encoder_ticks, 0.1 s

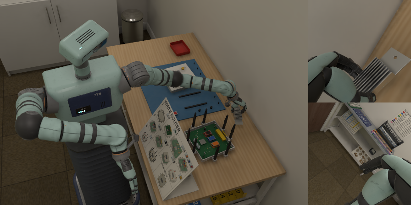R joints 124 33 -101 99 -120 77 -105, 477 41 348, 0 0 -100, 100 0 0, 81, tips 13 -10 103, 18 89 104, 3 90 105. L joints -17 50 46 67 58 -68 35, 173 802 85, 0 -3 -100, -41 -91 2, 38, tips 13 -14 104, 17 -64 105, 3 -65 105. Torso joints 322. Base. Camera 1002 -116 1405, -61 28 -74, 40 92 2
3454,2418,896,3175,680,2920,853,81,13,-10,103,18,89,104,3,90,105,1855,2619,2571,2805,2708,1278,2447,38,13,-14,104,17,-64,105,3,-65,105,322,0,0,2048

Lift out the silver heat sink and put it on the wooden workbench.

3454,2419,896,3176,680,2920,853,81,13,-10,103,18,89,104,3,90,105,1895,2604,2538,2706,2671,1385,2365,23,15,-41,97,17,-46,101,4,-55,103,322,0,0,2048
